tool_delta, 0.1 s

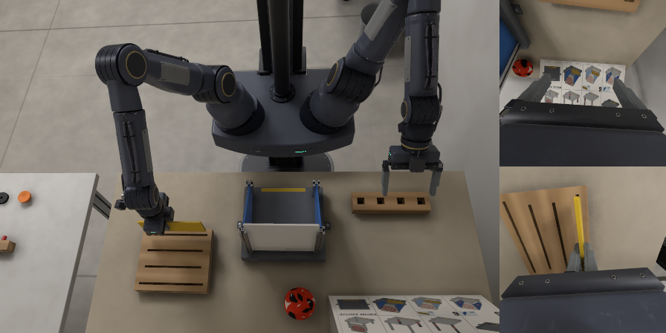R -355 1119 394, 0 100 0, 4 0 100, 4. L 320 1005 428, -2 82 -58, 100 0 -4, 110. Base. Camera 2072, -8 89 46, 100 9 0

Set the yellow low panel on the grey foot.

R475526471500500500496 L500500500 B500500500
